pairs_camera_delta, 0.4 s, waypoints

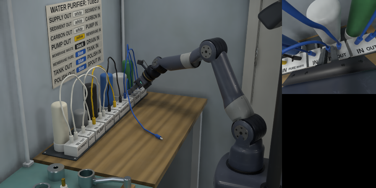R -52 -17 1984, -66 57 49, 37 -32 87, 13. Base. Camera 1526, 0 -94 -34

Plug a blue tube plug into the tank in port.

position x=+1 y=-1 z=+0 rotation rx=+0.0 ry=+0.5 rz=+0.1 grip=+12 | base forward=+0 left=+0 turn_left=+0.0
